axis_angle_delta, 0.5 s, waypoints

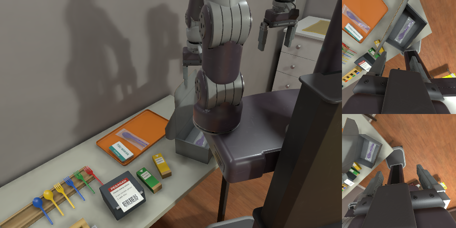R 324 -129 426, 0 0 -100, 0 -100 0, 94. L 306 170 338, 0 0 -100, -28 -96 0, 66. Base. Camera -445 404 796, 78 -14 -61, -21 -98 -5

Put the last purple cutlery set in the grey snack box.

right position: 0.1 0.0 0.0; rotation: -0.64 -0.77 0.02 0.1
left position: 4.8 10.4 0.2; rotation: 0.01 0.03 1.00 16.2
base: 0.0 0.0 0.0
